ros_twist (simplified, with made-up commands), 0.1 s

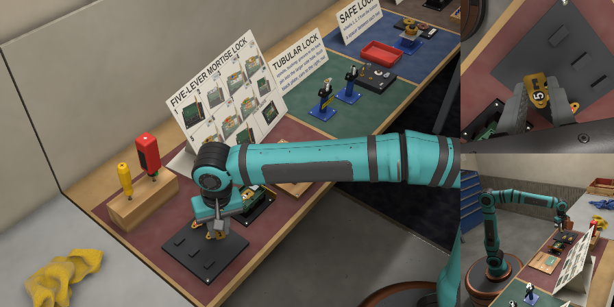R 600 279 82, 0 0 -100, 57 82 0, 24. Base. Camera 143 780 1014, 45 -55 -70, -79 -62 -3

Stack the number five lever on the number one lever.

twist: {linear: {x: 0.022, y: -0.109, z: -0.004}, angular: {x: 0.02, y: 0.02, z: 1.52}}
gripper: {position: 0.018}
cmd_vel: {linear: {x: 0.000, y: 0.000}, angular: {z: 0.00}}
